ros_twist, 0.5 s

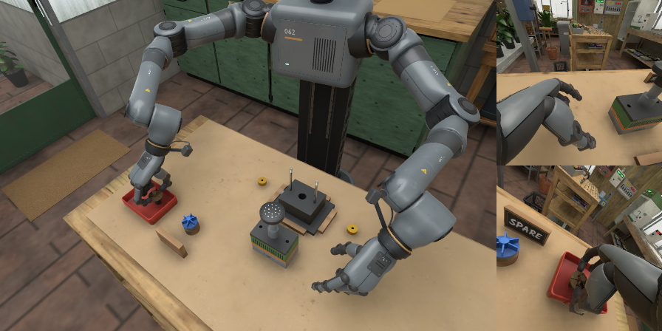R 712 -215 909, 0 0 -100, 94 -35 0, 20, tips 16 21 108, 26 70 109, 6 45 63, -14 43 57. L 715 283 930, -6 -61 -79, -100 0 7, 51, tips 17 0 124, 28 -92 125, 6 -44 75, -13 -41 66. Base. Camera 1035 326 1575, -58 -39 -72, -48 87 -8

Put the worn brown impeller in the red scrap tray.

right_twist: {linear: {x: 0.001, y: 0.001, z: -0.008}, angular: {x: 0.00, y: 0.00, z: 0.00}}
right_gripper: {position: 0.004}
right_thumb: {thumb_x: -0.002, thumb_y: -0.013, thumb_z: 0.005}
right_index: {index_x: 0.002, index_y: 0.013, index_z: 0.005}
right_middle: {middle_x: 0.000, middle_y: 0.000, middle_z: 0.000}
right_ring: {ring_x: 0.000, ring_y: 0.000, ring_z: 0.000}
left_twist: {linear: {x: 0.000, y: 0.000, z: 0.000}, angular: {x: 0.00, y: 0.00, z: 0.00}}
left_gripper: {position: 0.052}
left_thumb: {thumb_x: 0.000, thumb_y: 0.000, thumb_z: 0.000}
left_index: {index_x: 0.000, index_y: 0.000, index_z: 0.000}
left_middle: {middle_x: 0.000, middle_y: 0.000, middle_z: 0.000}
left_ring: {ring_x: 0.000, ring_y: 0.000, ring_z: 0.000}
cmd_vel: {linear: {x: 0.000, y: 0.000}, angular: {z: 0.000}}
